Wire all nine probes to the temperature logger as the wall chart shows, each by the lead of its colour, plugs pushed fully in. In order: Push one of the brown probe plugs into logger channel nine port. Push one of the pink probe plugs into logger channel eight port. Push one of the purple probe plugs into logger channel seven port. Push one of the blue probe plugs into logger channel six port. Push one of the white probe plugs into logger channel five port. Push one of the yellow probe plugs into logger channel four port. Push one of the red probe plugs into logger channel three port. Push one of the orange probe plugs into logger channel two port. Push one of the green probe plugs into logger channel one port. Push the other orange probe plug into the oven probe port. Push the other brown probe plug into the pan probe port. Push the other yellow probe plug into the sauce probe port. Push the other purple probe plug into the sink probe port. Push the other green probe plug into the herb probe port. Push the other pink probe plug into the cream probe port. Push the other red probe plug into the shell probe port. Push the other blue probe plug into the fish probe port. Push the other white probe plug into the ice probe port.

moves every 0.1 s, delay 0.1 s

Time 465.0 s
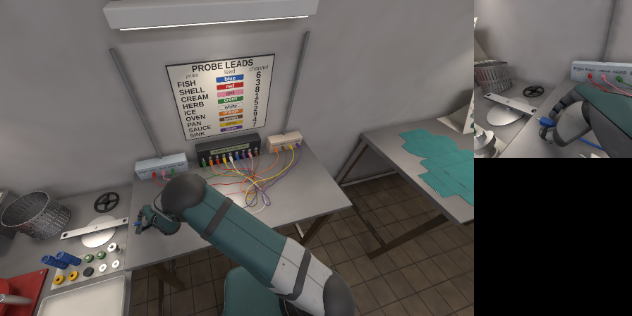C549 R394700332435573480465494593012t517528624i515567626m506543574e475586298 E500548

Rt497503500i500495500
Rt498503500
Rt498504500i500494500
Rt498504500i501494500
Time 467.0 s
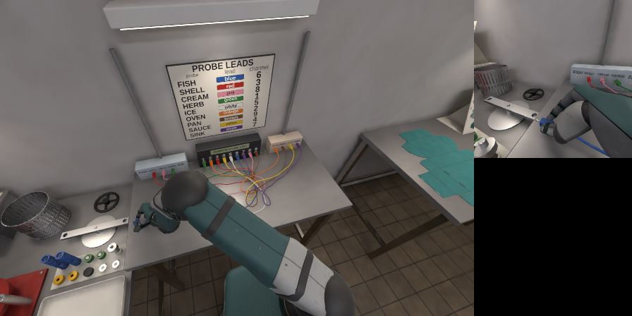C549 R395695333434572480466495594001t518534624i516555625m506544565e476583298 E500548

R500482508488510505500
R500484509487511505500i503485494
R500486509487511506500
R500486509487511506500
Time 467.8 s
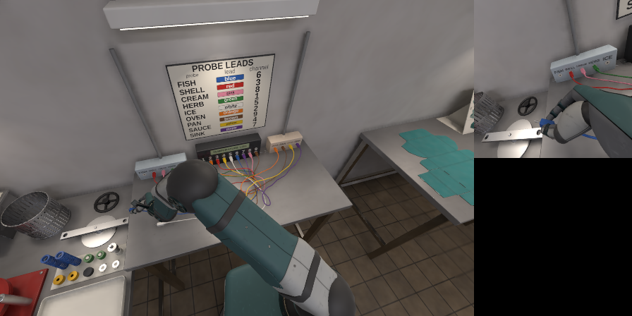C549 R394681340417551480495529596002t516533624i517556626m506545562e481575298 E500548

R500495513488512506500
R500496513488512506500
R500499513488512505500
R500500514488512506500
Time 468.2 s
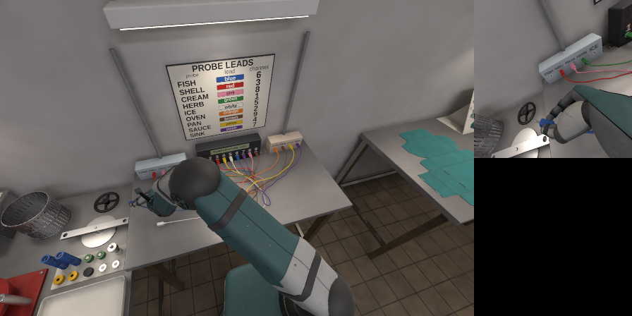C549 R393679346409540487508548587002t516533624i517556626m506545562e482574299 E500548

R500501515488512506500t503515495
R499502516488512506500
R499503516488513506500
R499504516488513506500t503517494i502484493
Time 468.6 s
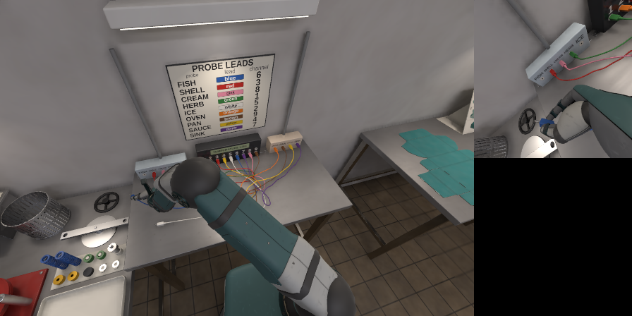C549 R392679353405530497518564574002t517533624i517556626m506545562e482576301 E500548

R499505515488512506500t503520493i503481492m500500501
R499505515488512506500t503519493i503482492
R500506515488513506500t502515495i499484494
R500506514489513506500t504514495i493484492
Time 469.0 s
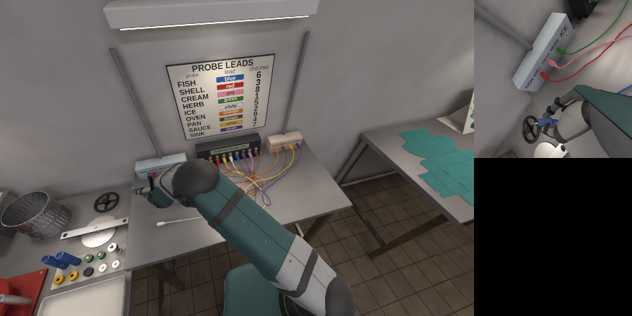C549 R392681360403522511524579556000t516535624i526555626m506545563e481580303 E500548

R499507513489512506500t506514495i495483492
R499509513488513506500t506514495i501484493
R499511512488513506500i502487495
R498513511489512506500t501517494i503486494
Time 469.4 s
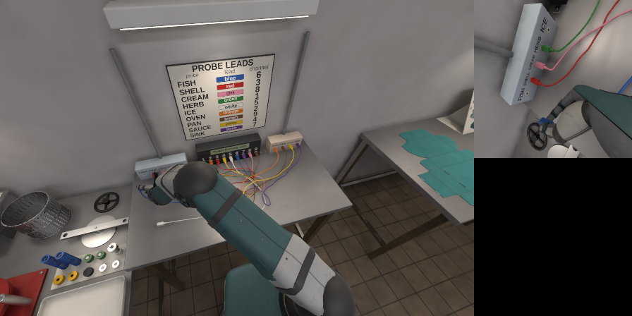C549 R391685366405516526525590536002t521533624i516555625m506545563e480584305 E500548

R498514512489512506500t499515495i502487495
R497514515490512506500
R495512520493509504500i502486495
R494510524496506502500
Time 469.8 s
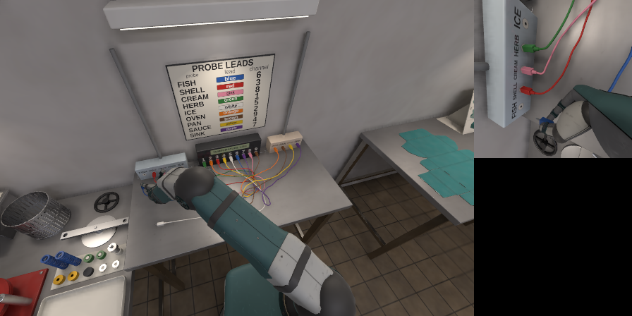C549 R390691372410513540522596517001t521534624i516556625m506545563e479591307 E500548

R495507522498504501500
R496504517
R498501509500501500500
Rt499513496
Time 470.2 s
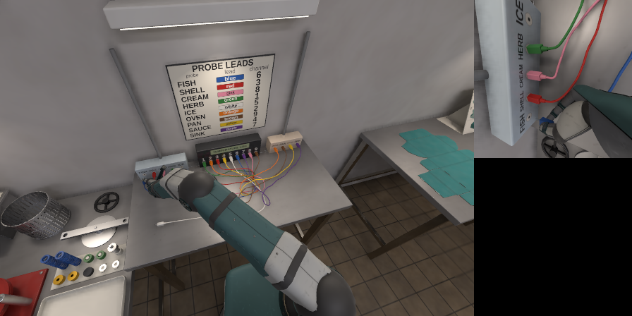C549 R387694381412513545521597513001t521534624i516556626m506545563e478600310 E500548

hold
hold
hold
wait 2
Rt498514495
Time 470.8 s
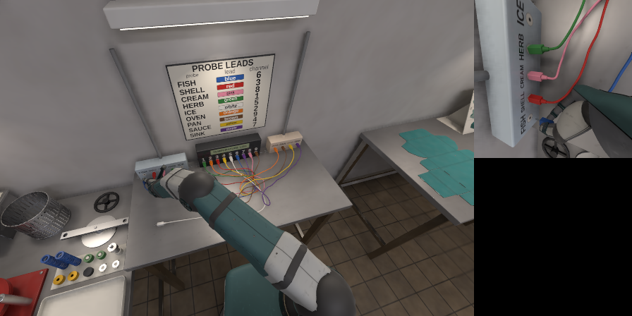C549 R387693381412513545521597513001t520534624i516556626m506545563e478601311 E500548

hold
hold
Ri503484494
hold
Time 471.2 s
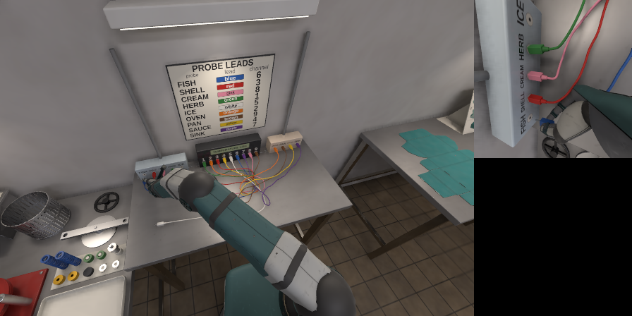C549 R387693381412513545521597513001t518534624i516557626m506545563e478601311 E500548

hold
hold
hold
hold
